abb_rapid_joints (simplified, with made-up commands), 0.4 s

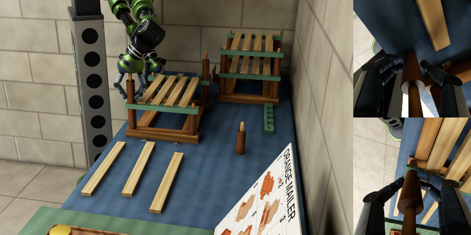R joints 97 -33 116 -42 -86 -84, -19 -372 163, -4 0 -100, 99 -16 -4, 22, tips 0 -22 144, 12 18 146, -12 17 146. L joints -76 -24 87 -27 -22 -144, 162 -18 34, 3 -6 -100, 48 -88 7, 32, tips 0 25 145, 12 -24 146, -12 -23 146. Torso joints 816. Base. Camera -268 -1667 688, 28 86 -43, 95 -31 0
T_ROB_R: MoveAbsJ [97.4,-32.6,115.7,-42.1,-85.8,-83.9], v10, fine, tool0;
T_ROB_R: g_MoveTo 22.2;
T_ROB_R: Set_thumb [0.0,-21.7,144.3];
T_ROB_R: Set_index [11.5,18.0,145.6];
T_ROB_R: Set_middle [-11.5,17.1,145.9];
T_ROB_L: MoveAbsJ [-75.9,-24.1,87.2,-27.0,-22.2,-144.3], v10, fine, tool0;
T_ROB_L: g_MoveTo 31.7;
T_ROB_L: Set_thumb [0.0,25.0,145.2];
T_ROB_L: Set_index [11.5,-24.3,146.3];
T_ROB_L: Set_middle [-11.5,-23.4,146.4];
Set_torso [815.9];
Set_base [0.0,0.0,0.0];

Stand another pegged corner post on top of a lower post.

T_ROB_R: MoveAbsJ [97.5,-33.5,120.6,-42.1,-88.8,-86.8], v50, fine, tool0;
T_ROB_R: g_MoveTo 39.1;
T_ROB_R: Set_thumb [0.0,-31.3,144.5];
T_ROB_R: Set_index [11.5,29.8,145.8];
T_ROB_R: Set_middle [-11.5,29.8,146.0];
T_ROB_L: MoveAbsJ [-75.8,-24.1,87.1,-27.0,-22.1,-144.3], v10, fine, tool0;
T_ROB_L: g_MoveTo 19.6;
T_ROB_L: Set_thumb [0.0,18.6,145.2];
T_ROB_L: Set_index [11.5,-18.1,146.3];
T_ROB_L: Set_middle [-11.5,-15.9,146.4];
Set_base [0.1,0.1,0.0];
